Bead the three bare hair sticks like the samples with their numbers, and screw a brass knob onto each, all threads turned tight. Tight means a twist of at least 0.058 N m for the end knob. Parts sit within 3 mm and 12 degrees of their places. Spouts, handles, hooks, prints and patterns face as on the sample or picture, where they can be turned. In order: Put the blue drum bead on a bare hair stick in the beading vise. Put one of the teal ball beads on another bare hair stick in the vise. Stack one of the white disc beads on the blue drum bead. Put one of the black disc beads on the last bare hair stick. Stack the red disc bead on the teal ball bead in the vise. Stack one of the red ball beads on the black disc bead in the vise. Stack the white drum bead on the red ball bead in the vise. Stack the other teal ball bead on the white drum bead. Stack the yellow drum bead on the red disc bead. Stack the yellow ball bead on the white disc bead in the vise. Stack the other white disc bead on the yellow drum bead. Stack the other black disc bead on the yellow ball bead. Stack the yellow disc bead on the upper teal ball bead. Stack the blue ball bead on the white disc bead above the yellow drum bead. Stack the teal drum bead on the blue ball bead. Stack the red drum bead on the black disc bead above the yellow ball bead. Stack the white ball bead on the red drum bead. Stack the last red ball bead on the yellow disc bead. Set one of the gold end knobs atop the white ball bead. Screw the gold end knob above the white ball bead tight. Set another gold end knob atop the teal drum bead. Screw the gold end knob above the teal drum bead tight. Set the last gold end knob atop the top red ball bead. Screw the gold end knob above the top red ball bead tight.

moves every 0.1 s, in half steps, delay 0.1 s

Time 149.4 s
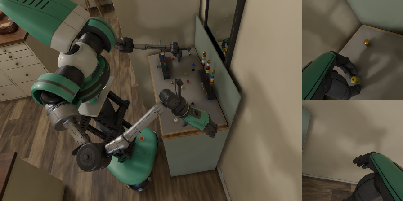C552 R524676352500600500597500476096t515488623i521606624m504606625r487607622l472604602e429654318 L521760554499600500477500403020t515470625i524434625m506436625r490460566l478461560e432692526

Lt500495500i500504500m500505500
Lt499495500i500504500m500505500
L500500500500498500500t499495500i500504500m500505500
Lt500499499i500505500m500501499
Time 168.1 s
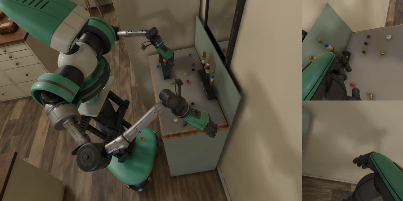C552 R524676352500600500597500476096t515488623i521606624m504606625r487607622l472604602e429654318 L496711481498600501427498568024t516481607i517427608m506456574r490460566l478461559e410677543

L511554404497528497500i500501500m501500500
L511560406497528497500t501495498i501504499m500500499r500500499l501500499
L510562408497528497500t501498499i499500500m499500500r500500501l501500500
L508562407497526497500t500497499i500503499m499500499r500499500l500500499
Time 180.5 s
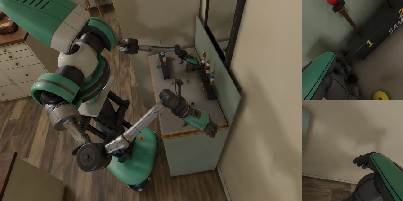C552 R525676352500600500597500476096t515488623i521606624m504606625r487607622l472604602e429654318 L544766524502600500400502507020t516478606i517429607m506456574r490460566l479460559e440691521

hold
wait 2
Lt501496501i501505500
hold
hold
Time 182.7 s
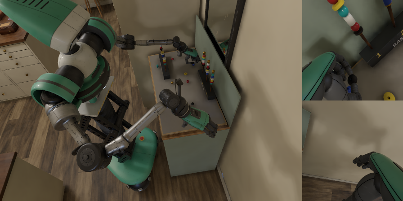C552 R524676352500600500597500476096t515488623i521606624m504606625r487607622l472604602e429654318 L543746525503600500400503508011t517473606i518438608m507456569r490459561l478460556e435688528

L452400515
L439410518e442472540
L427418521
L417426523
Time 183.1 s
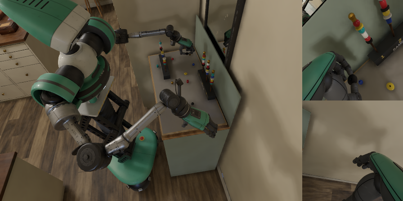C552 R525676352500600500597500476096t515488623i521606624m504606625r487607622l472604602e429654318 L532726528503600500400503508011t517473606i518438608m507456569r490459561l478460556e424681538

L412434527
L408442528
L405448529
L402454529
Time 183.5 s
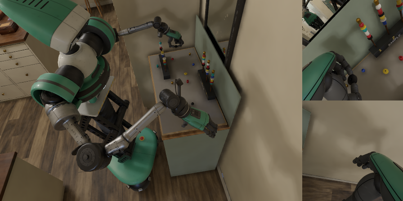C552 R524676352500600500597500476096t515488623i521606624m504606625r487607622l472604602e429654318 L513712533504600500400504508011t517473606i518438608m507456569r490459561l478460556e407680540

L402458529
L415472526
L435492520
L460504511
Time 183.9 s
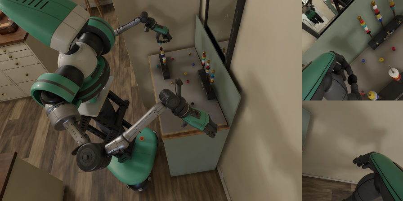C552 R524676352500600500597500476096t515488623i521606624m504606625r487607622l472604602e429654318 L494705538504600500400504508011t517473606i518438608m507456569r490459561l478460556e391682536

hold
hold
L502500501
hold
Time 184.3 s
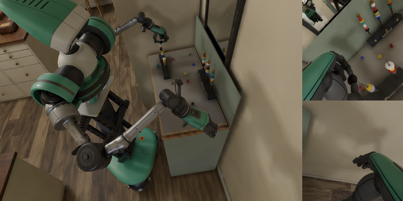C552 R525676352500600500597500476096t515488623i521606624m504606625r487607622l472604602e429654318 L491705539503600499400503508011t517473606i518438608m507456569r490459561l478460556e387683533

L499506502500498503500
L497520500501498506500
L500528500501500506500
L500524500
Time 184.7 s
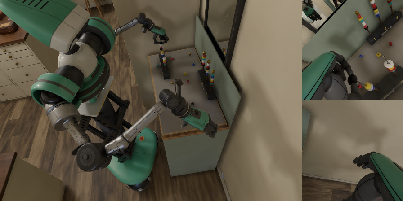C552 R524676352500600500597500476096t515488623i521606624m504606625r487607622l472604602e429654318 L491708539500600499400500507011t517473606i518438608m507456569r490459561l478460556e387682534

L500518500
L500514500
L500510500
hold
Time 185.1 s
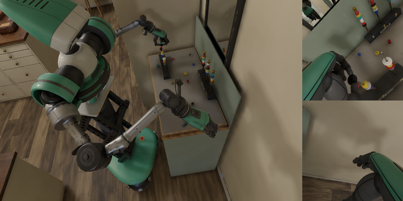C552 R524676352500600500597500476096t515488623i521606624m504606625r487607622l472604602e429654318 L491712539499600500400500507011t517473606i518438608m507456569r490459561l478460556e386683533

L500502500
hold
hold
L500526500
L498552499
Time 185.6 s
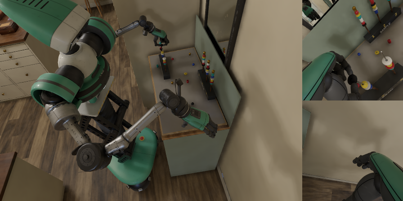C552 R524676352500600500597500476096t515488623i521606624m504606625r487607622l472604602e429654318 L491712539500600500400500507011t517473606i518438608m507456569r490459561l478460556e386683533

L497558500
L500544500
L500526500
hold
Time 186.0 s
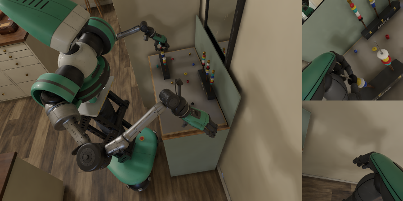C552 R524676352500600500597500476096t515488623i521606624m504606625r487607622l472604602e429654318 L490723539499600500400499507011t517473606i518438608m507456569r490459561l478460556e385685530

hold
hold
L500500500500498500500t499500500i500501500
Lt499500500i500501500
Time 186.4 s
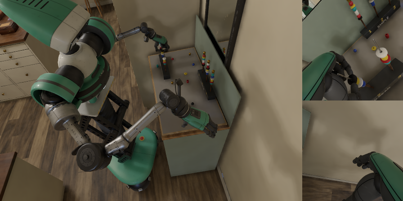C552 R524676352500600500597500476096t515488623i521606624m504606625r487607622l472604602e429654318 L490724539500600500400500507011t517473606i518438608m507456569r490459561l478460556e385685530

Lt500501500i500499500
L500494500500502500500t500502500i500498500
L500474500t500503500i500497499
L500448500t500503500i500497499
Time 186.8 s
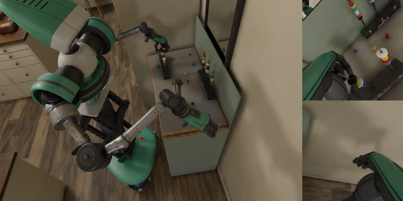C552 R524676352500600500597500476096t515488623i521606624m504606625r487607622l472604602e429654318 L491723539499600500400500507013t517474607i518436608m507456569r490459561l478460556e385685530

L500424500t500504500i499493500m500500502r500500502l500500502
L501414498500498500500t500502500i499494500m500500504
L517422488500490500500m500500504l501501502
L537440476500480500500m500500503r500500502l500500502e543484530
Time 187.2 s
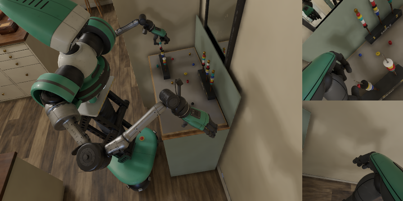C552 R524676352500600500597500476096t515488623i521606624m504606625r487607622l472604602e429654318 L491707539500600500400500506020t517478607i517430608m507457572r490459563l478460557e387683533

L564460462500470500500
L583478448500466500500r500500502l500500502
L593492442500466500500
L590508442501466498500m500500501r500501501
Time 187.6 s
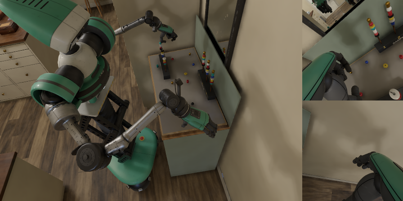C552 R524676352500600500597500476096t515488623i521606624m504606625r487607622l472604602e429654318 L506700530500600500401500484021t517478607i517429607m507457574r490459565l478461559e400679540

L580530449500464497500r500501501
L566554456500464497500
L553578466500466497500
L541594474500464497500
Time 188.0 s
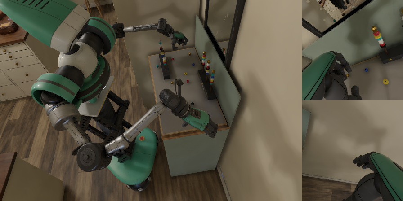C552 R525676352500600500597500476096t515488623i521606624m504606625r487607622l472604602e429654318 L522708520500600501409501460020t517478607i517429607m507457574r490460566l478461560e420674544

L529606480500464497500
L521610484501464498500
L513614484501464498500
L507614488500466497500e517554444
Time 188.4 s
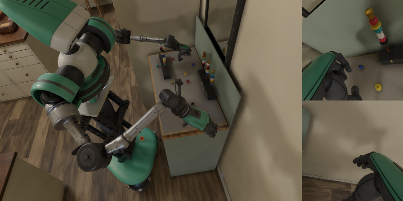C552 R525676352500600500597500476096t515488623i521606624m504606625r487607622l472604602e429654318 L528730517501600502423502437021t517478607i517429607m507457574r490460566l479461560e429681537

L503614493498466499500e515548443
L501606496500466500500e516544441
L499586494501472498500
L498562496501482498500
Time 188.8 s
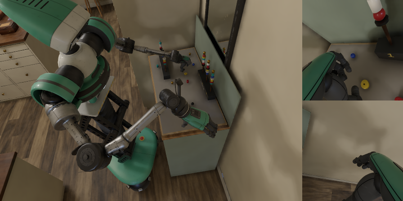C552 R524676352500600500597500476096t515488623i521606624m504606625r487607622l472604602e429654318 L529753516501600503441503420021t517478607i517429607m507457574r490460566l479461560e433692524

L497532497500490500500
hold
hold
hold
L500512500500504500500
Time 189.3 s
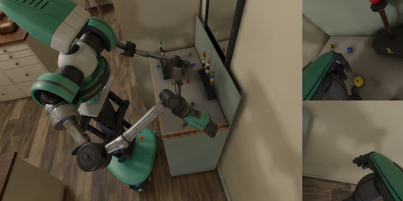C552 R524676352500600500597500476096t515488623i521606624m504606625r487607622l472604602e429654318 L529759515501600503446503416021t517478607i517429607m507457574r490460566l479461560e435695519

L500524500500506500500
L498530499500506500500
L500526500500506500500
L499520502
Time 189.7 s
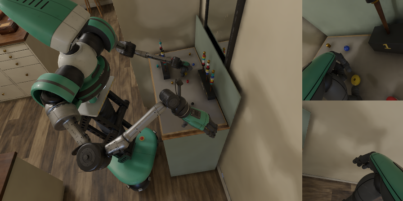C552 R525676352500600500597500476096t515488623i521606624m504606625r487607622l472604602e429654318 L529763515501600503443503418021t517478607i517429607m507457574r490460566l479461560e434696519

L500514500
hold
hold
hold
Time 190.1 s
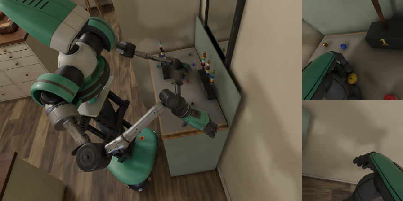C552 R524676351500600500597500476096t515488623i521606624m504606625r487607622l472604602e429654318 L529766515501600503442503419020t517478606i517429607m507457574r490460566l479461560e434696518

Lt500498500i500503500
Lt501495500i501505500
hold
Li501505500
Li500505500
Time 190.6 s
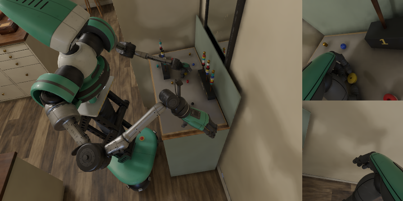C552 R524676351500600500597500476096t515488623i521606624m504606625r487607622l472604602e429654318 L529766515501600503442503419016t517475606i518433607m507457574r490460566l479461560e434696518

Li500505500
Lt500497500i500505500
Lt501496500i501505500
Lt500500501i500501500
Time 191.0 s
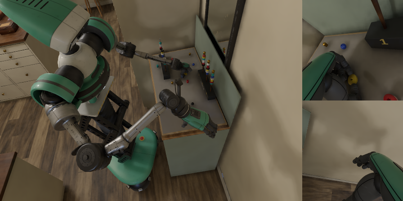C552 R524676351500600500597500476096t515488623i521606624m504606625r487607622l472604602e429654318 L529766515501600503442503419011t517473606i518438608m507457574r490460566l479461560e434696518

Lt500499500i500501499m500500498r500500498l500500498
Lm500500497r500500497
L499500502m500500497l501500497
L499492502m500500497r500499498l501499498
L500478500
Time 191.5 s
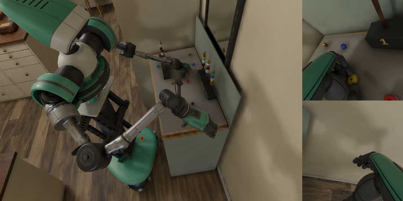C552 R524676351500600500597500476096t515488623i521606624m504606625r487607622l472604602e429654318 L528766515501600503442503419010t517472606i518438608m507456571r490460563l479461557e434696518

L500462500
L497438503500498500500
L495414506500496500500m500500499r499500499l500500499e496480530
L488402511500494500500e494474536
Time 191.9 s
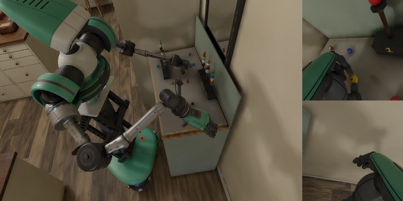C552 R525676352500600500597500476096t515488623i521606624m504606625r487607622l472604602e429654318 L528756516501600503443503418010t517472606i518438608m507456570r490459562l479460556e433695521

L482402519500494500500e490474538
L475406531500494500500e483472540
L466410542499492502500e476470542
L458416549499492502500e469466545
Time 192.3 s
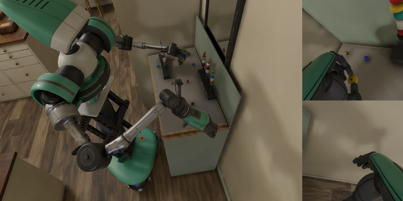C552 R525676352500600500597500476096t515488623i521606624m504606625r487607622l472604602e429654318 L524735521502600503446504416010t517472606i518438608m507456569r490459561l479460556e431689529

L452426556500494500500
L447434563502494501500
L442442566500492503500
L439448569499492502500
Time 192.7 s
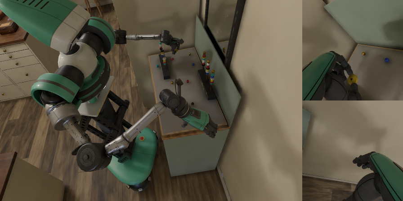C552 R524676352500600500597500476096t515488623i521606624m504606625r487607622l472604602e429654318 L514720533502600503451504413010t517472606i518438608m507456569r490459561l479460556e422682538

L437454572500492500500
L437458575502492501500
L437462575502492501500
L437466572502494501500
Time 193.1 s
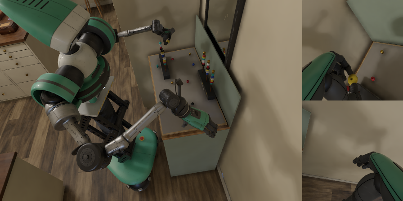C552 R524676352500600500597500476096t515488623i521606624m504606625r487607622l472604602e429654318 L500710548501600503456503410010t517472606i518438608m507456569r490459561l479460556e408681540

L439472569502494501500e445500492
L453488555500494500500e458498492
L468502536
L483506517502498501500
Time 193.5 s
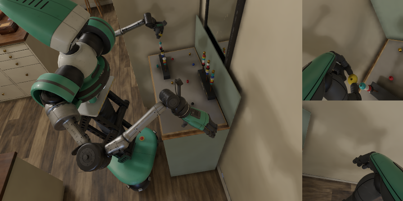C552 R524676352500600500597500476096t515488623i521606624m504606625r487607622l472604602e429654318 L489705561501600503459503409010t517472606i518438608m507456569r490459561l479460556e396681538

hold
hold
hold
L500514500496500502500
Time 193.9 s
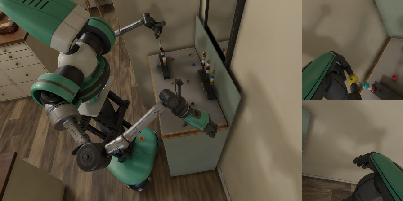C552 R525676352500600500597500476096t515488623i521606624m504606625r487607622l472604602e429654318 L487706562501600503460503409010t517472606i518438608m507456569r490459561l479460556e394681537

L500526500493500502500
L500526500
L500520500
L500516500
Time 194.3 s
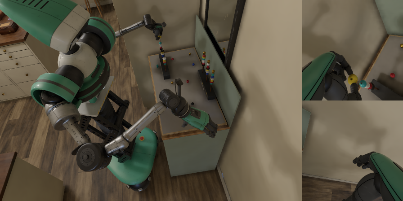C552 R524676352500600500597500476096t515488623i521606624m504606625r487607622l472604602e429654318 L487711562500600500460500408010t517472606i518438608m507456569r490459561l479460556e394682536

L500514500
L500508500
hold
hold
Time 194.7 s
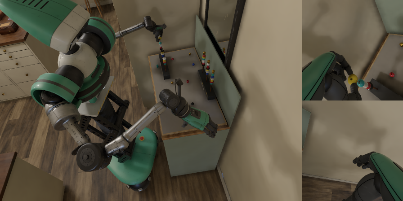C552 R524676352500600500597500476096t515488623i521606624m504606625r487607622l472604602e429654318 L487713562500600500460500408010t517472606i518438608m507456569r490459561l479460556e394683536

L500524500
L500546500
L498536499
hold
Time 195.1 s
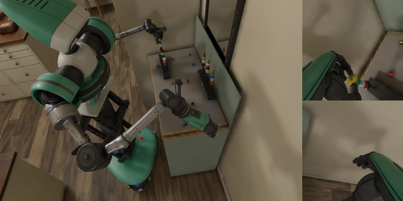C552 R524676352500600500597500476096t515488623i521606624m504606625r487607622l472604602e429654318 L487719562500600500460500408010t517472606i518438607m507456569r490459561l479460556e393684535

hold
hold
hold
L500500500i500501500
L500500500499502502500
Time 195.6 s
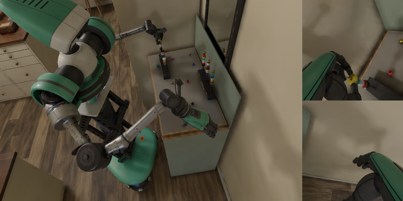C552 R524676352500600500597500476096t515488623i521606624m504606625r487607622l472604602e429654318 L487720562500600500460500408010t517472606i518438607m507456569r490459561l479460556e393684534

L500500500499500502500t500501500i500499500e501494506
L500498500500498500500t500502500i500499500
Lt500503500i500498500
L500496500t500503500i500497500
